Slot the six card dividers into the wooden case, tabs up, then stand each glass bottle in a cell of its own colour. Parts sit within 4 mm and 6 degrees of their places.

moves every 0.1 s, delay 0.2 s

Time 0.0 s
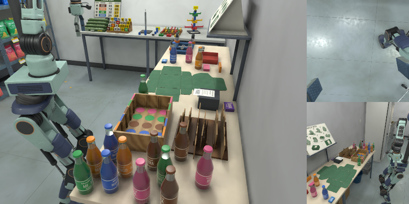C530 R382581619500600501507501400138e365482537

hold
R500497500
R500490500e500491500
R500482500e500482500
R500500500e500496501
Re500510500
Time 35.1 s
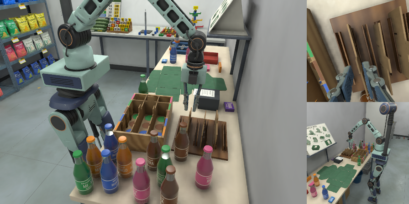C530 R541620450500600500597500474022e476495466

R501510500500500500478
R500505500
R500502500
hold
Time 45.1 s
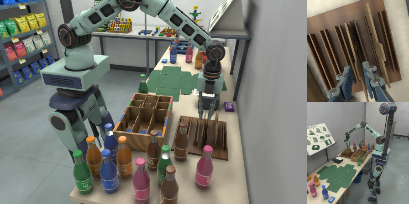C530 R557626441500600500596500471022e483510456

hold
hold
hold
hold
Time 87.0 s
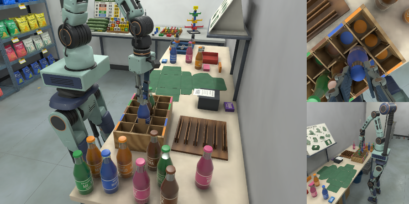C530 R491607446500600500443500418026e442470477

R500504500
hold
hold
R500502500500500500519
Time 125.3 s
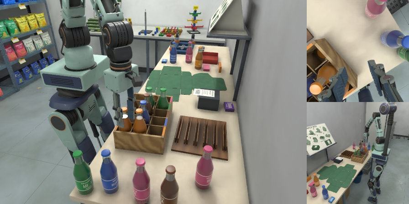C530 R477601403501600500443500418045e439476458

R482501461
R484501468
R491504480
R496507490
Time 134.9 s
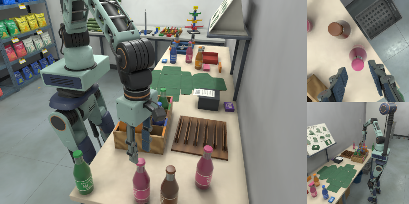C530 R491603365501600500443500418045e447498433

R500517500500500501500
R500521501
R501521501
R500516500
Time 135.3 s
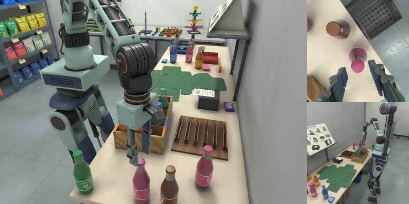C530 R491607365500600500443500418045e448499432

R500510500499500500469
R500505500
R500503500
hold
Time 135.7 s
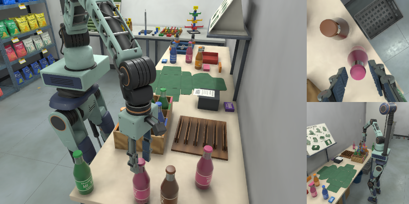C530 R491614365500600499443499418045e449502431

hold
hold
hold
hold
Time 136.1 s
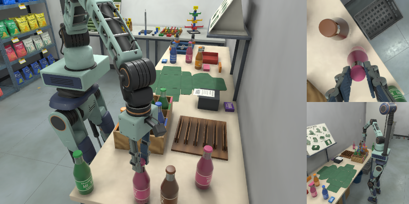C530 R491615365500600499443499418026e449502430

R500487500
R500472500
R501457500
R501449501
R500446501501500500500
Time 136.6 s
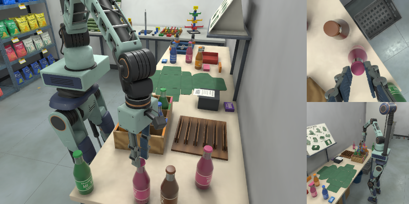C530 R491609365500600499443499418027e449500432

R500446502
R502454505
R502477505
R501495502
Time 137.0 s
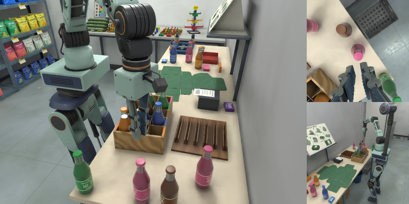C530 R491583366500600499443499418014e446492438

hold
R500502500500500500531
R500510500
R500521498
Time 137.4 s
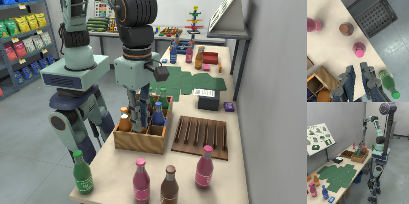C530 R491580367500600499443499418014e445490440

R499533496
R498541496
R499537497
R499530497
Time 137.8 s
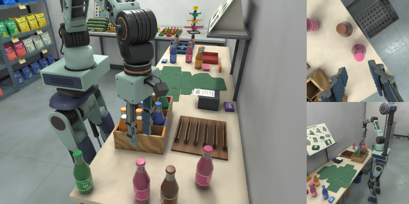C530 R491591366500600499443500418045e446493437

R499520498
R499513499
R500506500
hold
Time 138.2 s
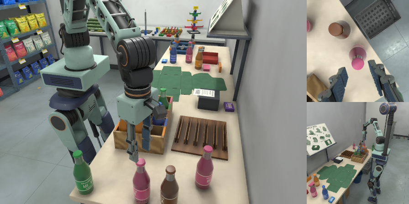C530 R491603365500600499443499418045e448497434

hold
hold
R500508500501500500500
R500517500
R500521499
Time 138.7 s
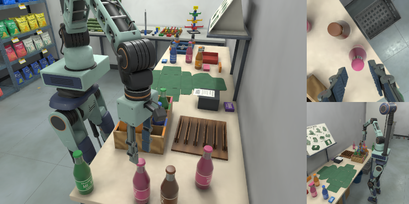C530 R491604365500600499443499418045e448498433

R500520500
R500516501
R500510500500500500469
R500505500
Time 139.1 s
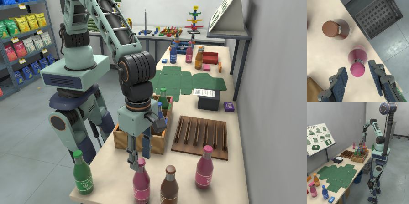C530 R491612365500600500443500418045e449502431

R500502500
R500501500
hold
hold
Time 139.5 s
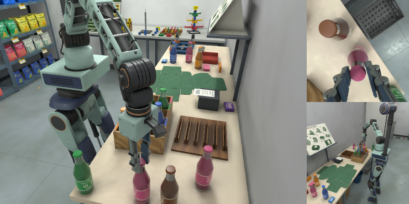C530 R491615365500600500443500418026e450503430

hold
hold
R500487500
R500472500
R500456500499500499500
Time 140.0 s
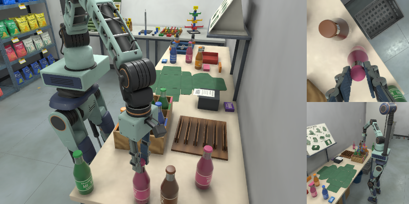C530 R491614365500600500443500418026e450503430

R500448500
R500444500
R501445501
R503447507
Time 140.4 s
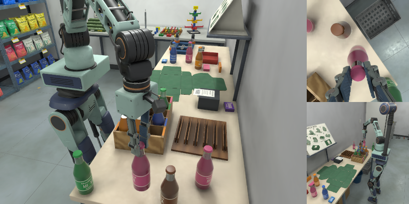C530 R491595365501600500443500418026e447496435

R505450516
R509460529
R512471540
R514482548
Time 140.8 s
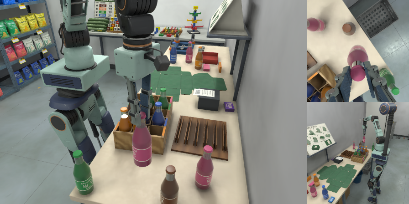C530 R492575368501600500443500418026e445488441

R514490551
R514494552
R514494553
R511494553
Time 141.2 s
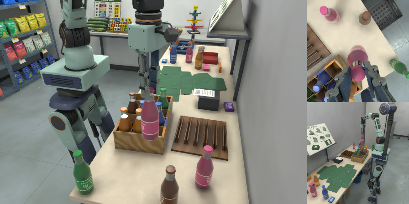C530 R499566391501600499443500418026e443478455

R510494553
R508494553
R506494554
R504494555
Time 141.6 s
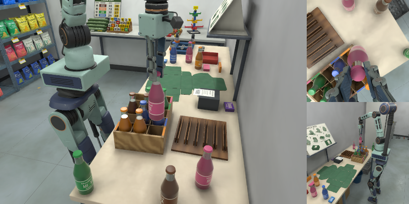C530 R504563414501600499443500418026e439471469

R502494554501500501500
R501494553
R500494554
R497494555
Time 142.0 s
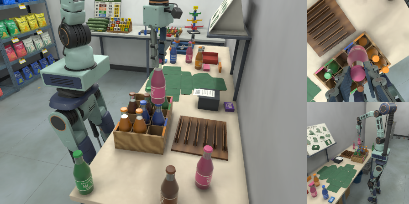C530 R506561438500600499443500418026e433467480

R495494554501500500500
R494494554
R492494553
R491498553
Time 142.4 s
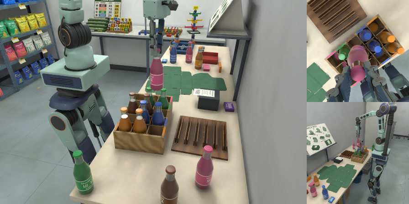C530 R504559463500600500442500418026e426464490

R491504551
R493518544
R495532535
R497538521
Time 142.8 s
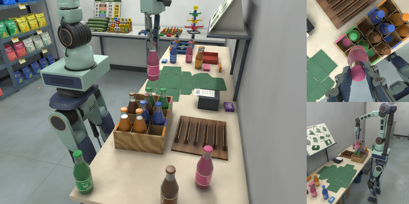C530 R501559483500600500442500418026e418464497

R498535509
R499525503
R500515501
R500506500
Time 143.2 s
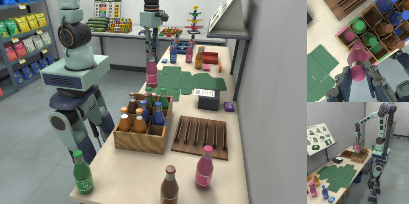C530 R499576494500600500443500418026e421464496

R500501500
hold
hold
R500509500
R500519500
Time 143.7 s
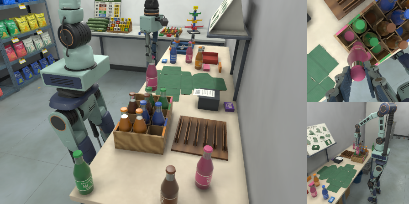C530 R500578494500600501442501418026e424464495

R500524500
R500524500
R500525500
R500526500e520505488
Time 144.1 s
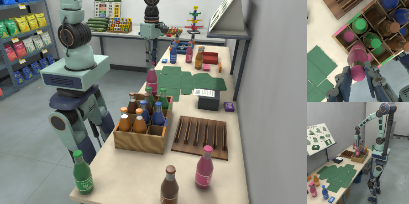C530 R500587494500600501442501418026e428465493

R500531500e525507485
R500536499501500500500e529509487
R500533500e527510490
R499527501
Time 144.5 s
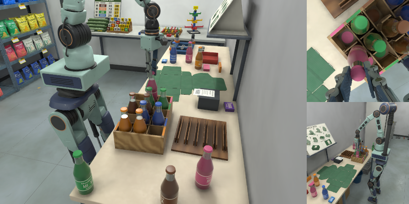C530 R500598494500600500442500418026e437467488

R499518500
R500511500
R500505500
hold
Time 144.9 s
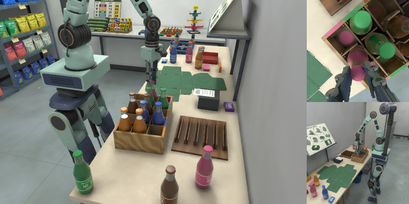C530 R500612494500600501443501418026e448471485

hold
R500501500500500500519
hold
R500500500
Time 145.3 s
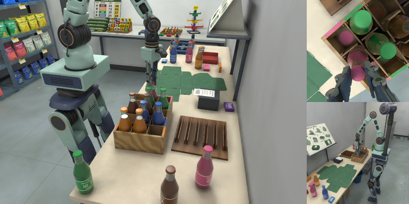C530 R500612494500600501443501418027e449471485

R500498499
R500497500
R500496500
R500487499
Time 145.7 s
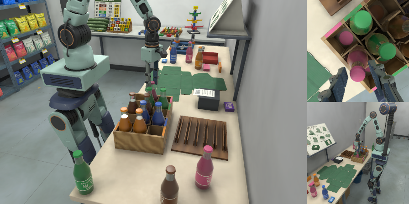C530 R500612494500600501443501418045e448471485

R502477495
R507475481
R514480466499501500500
R518488455499502499500
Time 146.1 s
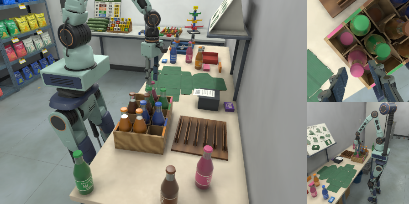C530 R500605492501600501443501418045e443469486

R519496452498502498500
R519500451498502498500
R519501452498503498500
R519501451498503497500
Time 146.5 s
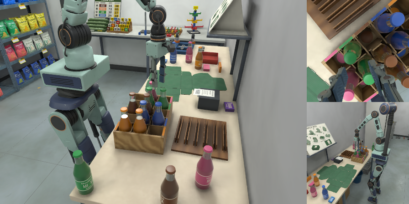C530 R508600472502600499440501420045e443469481

R519501451497502497500
R519501451497502497500
R520501452498502497500
R520501451498502497500
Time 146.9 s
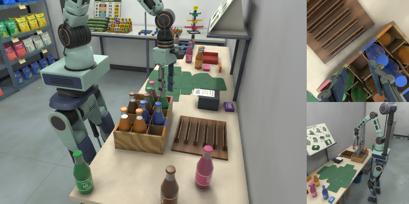C530 R515600453505600497438501422045e448473473

R519501452497503498500e510514478
R519500452497503498500
R519500452497502497500
R519501452497502497500
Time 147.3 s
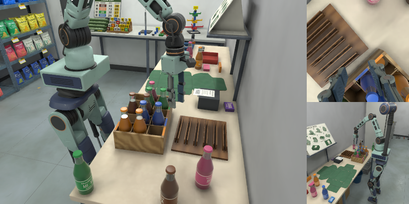C530 R525601429508599493435500424045e453479463

R520501452498502497500
R520501451498502497500
R519501451497502497500
R519501452497503498500
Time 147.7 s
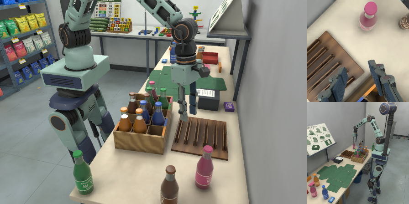C530 R533601408512599490432501426045e458487453

R519501454497503498500
R516501460
R513501468498501498500
R509504480
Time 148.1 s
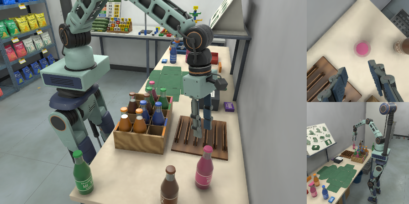C530 R540601389513598487430500429045e464499444

R505507490
R502505496
hold
hold
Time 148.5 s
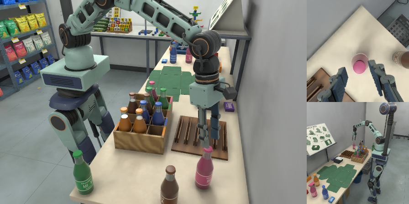C530 R544603379515598486429500429045e467507440

hold
R500508500
R500517500
R500522500
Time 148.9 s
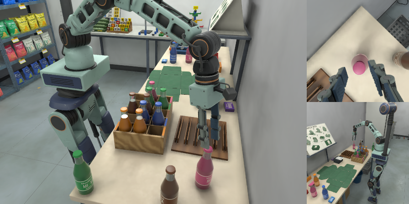C530 R544604379515598485429500429045e468507440

R500520500
R500515500
R500510500499500499469
R500506500
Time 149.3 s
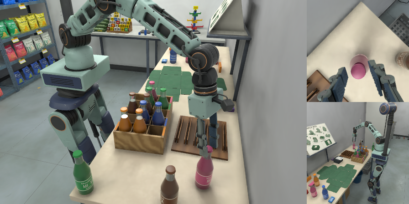C530 R544612379515598485429500429045e469511438

R500502500500500500500
R500500500
hold
hold
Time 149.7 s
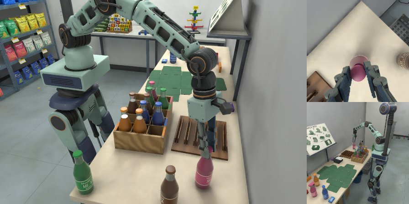C530 R544615379515598485429500429026e469511438

hold
hold
R500487500
R500472500
R501455500
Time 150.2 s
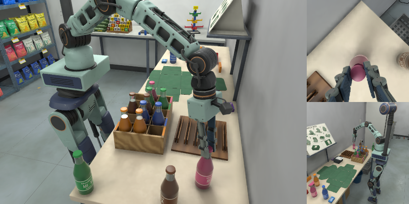C530 R544614379515598485429500429026e469511438

R499446501
R498444506e488477509
R496448514
R492462529
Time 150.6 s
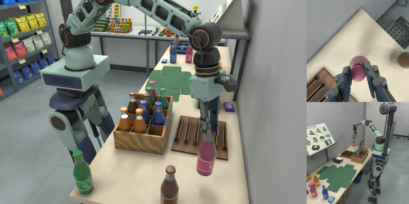C530 R544598379515598485429500429026e467505441

R489475544
R487482551
R486485552
R486487552
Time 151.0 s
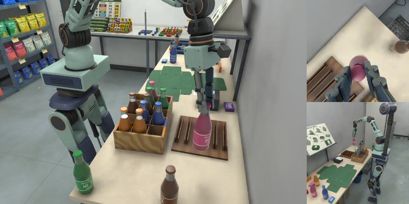C530 R540580394516597484429500429026e459491450

R486487552
R486486552
R486486552
R486487552
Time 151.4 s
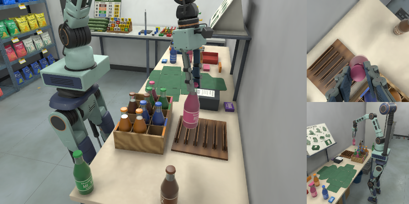C530 R534574417516597484429500429026e451477464

R486487552
R486487552
R486486552
R487486552
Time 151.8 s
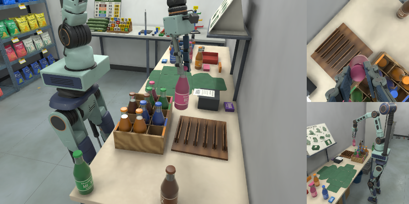C530 R529569437516598484429500429026e441470477

R487487552
R486487552
R486487552
R487487552
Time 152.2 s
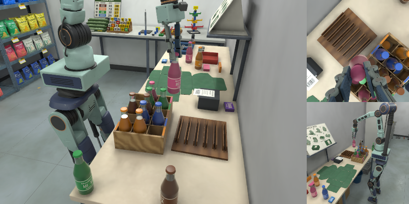C530 R522563463515598485429500429026e431465488

R487492550
R489511541
R492531529
R497540515501500500500
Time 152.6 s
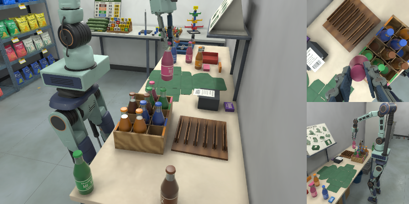C530 R516560486516598485429500429026e423464495

R500537504
R500527500
R499516500
R500506500
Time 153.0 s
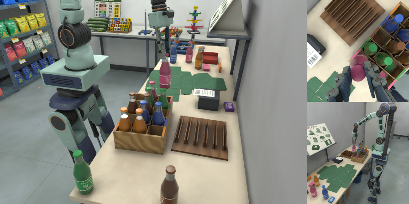C530 R515576491516598485429501429026e427464495

R499501500
hold
hold
R500509499
R500519499
